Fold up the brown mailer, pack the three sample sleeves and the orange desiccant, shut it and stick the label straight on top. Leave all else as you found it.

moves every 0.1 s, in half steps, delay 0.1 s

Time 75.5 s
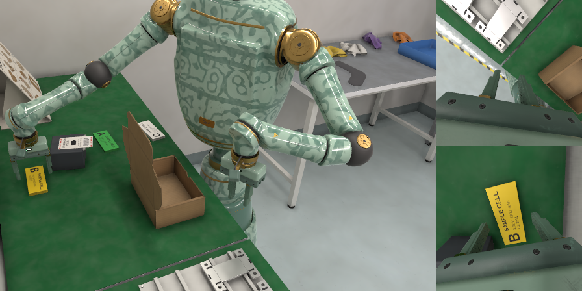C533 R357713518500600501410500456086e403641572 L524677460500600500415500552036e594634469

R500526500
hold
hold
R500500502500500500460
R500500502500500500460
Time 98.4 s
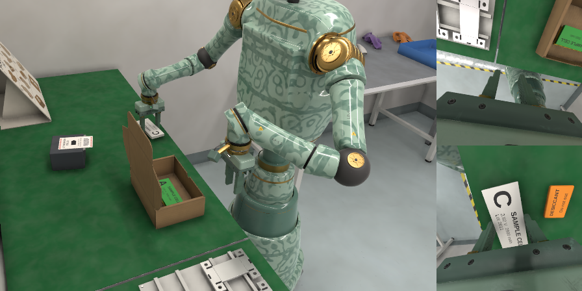C533 R439714611500600500419500441056e494652658 L520677473500600500450500587036e586634447

hold
R500498500
hold
R500492496
R503458479
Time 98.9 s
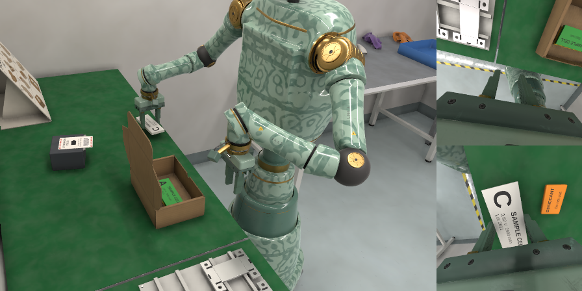C533 R439711611500600500419500441056e493650659 L520677473500600500450500587036e586634447

R508428458
R515432432500504500500
R520450410500508500500
R522464400498510499500e467516437
R522470400498510499500e470518430
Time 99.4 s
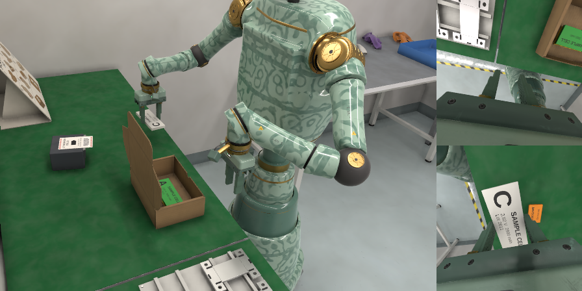C533 R443696594500600500417500444056e486649654 L520677473500600500450500587036e586634447

R525472399500510500500e468512425
R525472398500508500500e467506420
R525476398498508499500e473504418
R527482398498508499500e480502417
R531490400e488502414
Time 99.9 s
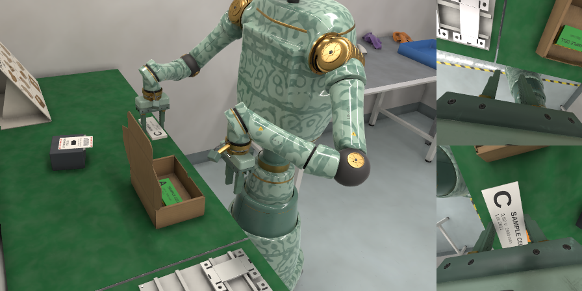C533 R450690566500600500412500452056e477651633 L520677473500600500450500587036e586634447

R533494401499502502500e498504411
R535498400e507504409
R537502401e514502410
R537502401e518498410
R537502401
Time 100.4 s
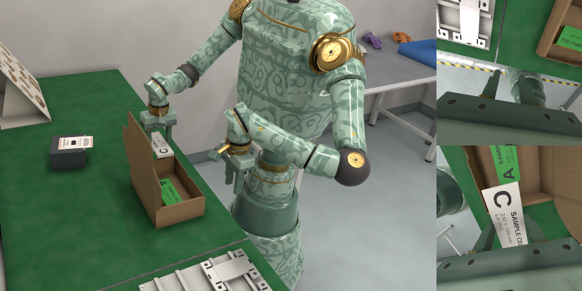C533 R459689538500600501412500453056e477652608 L520677473500600500450500587036e586634447

R537502401
R537506401
R533524410
R529548425
R518574455
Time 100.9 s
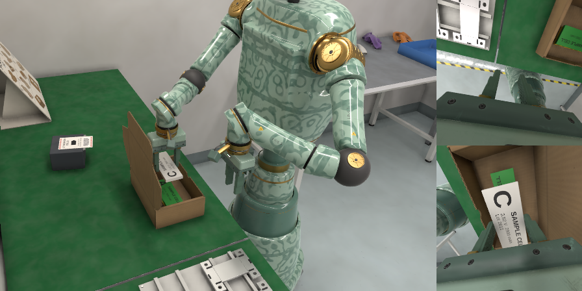C533 R468694511500600501412501453056e483647583 L520677473500600500450500587036e586634447

R505590485
R500576500
R501552503498500499514
R501526503498500499500
R499508502
